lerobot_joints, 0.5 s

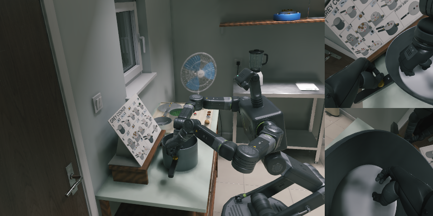R joints 107 10 -96 79 91 -57 10, 547 87 22, -7 -11 -99, 49 86 -13, 32, tips 15 23 124, 24 71 126, 6 70 125, -10 41 66, -21 39 60. L joints 113 52 -85 103 76 -72 40, 577 205 134, 0 -1 -100, -97 24 -1, 0, tips 25 -54 119, 17 -54 123, 6 -44 69, -10 -41 61, -21 -40 55. Torso joints 156. Base. Camera 604 1408 911, 1 -93 -38, -100 2 -7
{"right_j1.pos": 106.9, "right_j2.pos": 10.3, "right_j3.pos": -96.2, "right_j4.pos": 79.2, "right_j5.pos": 91.5, "right_j6.pos": -56.7, "right_j7.pos": 10.0, "right_grip.pos": 34, "right_thumb_x.pos": 15.1, "right_thumb_y.pos": 23.1, "right_thumb_z.pos": 123.8, "right_index_x.pos": 23.9, "right_index_y.pos": 71.0, "right_index_z.pos": 125.7, "right_middle_x.pos": 5.9, "right_middle_y.pos": 69.9, "right_middle_z.pos": 124.7, "right_ring_x.pos": -9.6, "right_ring_y.pos": 40.7, "right_ring_z.pos": 66.3, "right_little_x.pos": -21.4, "right_little_y.pos": 38.8, "right_little_z.pos": 60.2, "left_j1.pos": 112.6, "left_j2.pos": 51.7, "left_j3.pos": -85.1, "left_j4.pos": 103.1, "left_j5.pos": 76.3, "left_j6.pos": -72.2, "left_j7.pos": 40.4, "left_grip.pos": 0, "left_thumb_x.pos": 25.4, "left_thumb_y.pos": -53.9, "left_thumb_z.pos": 119.1, "left_index_x.pos": 16.5, "left_index_y.pos": -54.3, "left_index_z.pos": 123.5, "left_middle_x.pos": 6.4, "left_middle_y.pos": -44.1, "left_middle_z.pos": 69.2, "left_ring_x.pos": -10.2, "left_ring_y.pos": -40.6, "left_ring_z.pos": 60.7, "left_little_x.pos": -20.9, "left_little_y.pos": -39.6, "left_little_z.pos": 54.9, "t1.pos": 155.8, "forward.pos": 0.0, "left.pos": 0.0, "turn_left.pos": 0.0}

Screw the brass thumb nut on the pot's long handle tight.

{"right_j1.pos": 106.1, "right_j2.pos": 9.7, "right_j3.pos": -97.9, "right_j4.pos": 78.6, "right_j5.pos": 91.2, "right_j6.pos": -58.1, "right_j7.pos": 9.9, "right_grip.pos": 34, "right_thumb_x.pos": 15.3, "right_thumb_y.pos": 23.0, "right_thumb_z.pos": 123.8, "right_index_x.pos": 23.9, "right_index_y.pos": 72.0, "right_index_z.pos": 125.8, "right_middle_x.pos": 5.7, "right_middle_y.pos": 70.9, "right_middle_z.pos": 125.0, "right_ring_x.pos": -9.7, "right_ring_y.pos": 40.7, "right_ring_z.pos": 66.5, "right_little_x.pos": -21.1, "right_little_y.pos": 38.9, "right_little_z.pos": 60.3, "left_j1.pos": 112.7, "left_j2.pos": 51.7, "left_j3.pos": -84.9, "left_j4.pos": 103.0, "left_j5.pos": 76.4, "left_j6.pos": -72.3, "left_j7.pos": 40.3, "left_grip.pos": 0, "left_thumb_x.pos": 19.9, "left_thumb_y.pos": -71.6, "left_thumb_z.pos": 107.6, "left_index_x.pos": 21.9, "left_index_y.pos": -28.1, "left_index_z.pos": 109.0, "left_middle_x.pos": 6.4, "left_middle_y.pos": -43.4, "left_middle_z.pos": 69.1, "left_ring_x.pos": -10.1, "left_ring_y.pos": -40.3, "left_ring_z.pos": 60.6, "left_little_x.pos": -20.8, "left_little_y.pos": -39.9, "left_little_z.pos": 55.2, "t1.pos": 154.8, "forward.pos": -0.1, "left.pos": -0.1, "turn_left.pos": 0.0}
